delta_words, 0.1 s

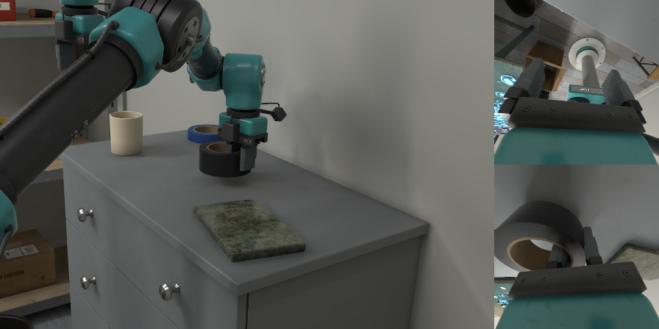R 5 396 1219, 0 100 0, 76 0 -65, 23. L -326 205 1218, 0 100 0, 76 0 -65, 94. Camera 1299, 1 31 95, 100 -4 0

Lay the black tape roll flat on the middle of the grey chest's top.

R left 17 down 13 away 3 tipaway 0 close 23 L right 0
